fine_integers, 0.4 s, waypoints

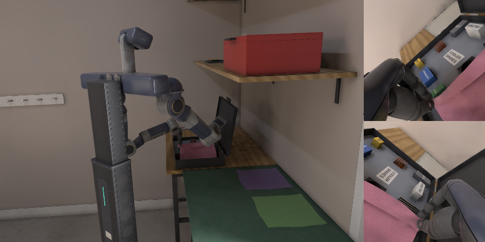R 682 -5 110, 18 20 -96, 64 72 27, 0, tips 12 39 125, 17 53 126, 6 44 64, -10 43 57, -22 41 52. L 532 150 109, 23 13 -96, -80 -54 -27, 0, tips 15 -35 125, 18 -49 125, 6 -45 64, -10 -43 57, -21 -41 52. Base. Camera -807 -1072 721, 72 65 -25, 66 -75 -4
68223,-475,11019,10825,28189,3854,0,1225,3946,12480,1660,5253,12579,638,4429,6444,-1006,4269,5749,-2160,4136,5164,53235,15032,10931,-25598,13727,-2124,0,1498,-3529,12502,1772,-4890,12487,643,-4500,6430,-981,-4303,5702,-2134,-4117,5175,0,0,0

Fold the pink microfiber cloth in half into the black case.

67981,-694,9402,10842,28212,3785,63,1631,5080,12121,1839,4142,12169,635,4427,6453,-1015,4274,5760,-2189,4135,5186,52936,14788,9301,-25709,13770,-2058,76,1595,-4691,12145,1954,-3847,12092,644,-4499,6439,-989,-4313,5691,-2095,-4112,5187,1,1,-1
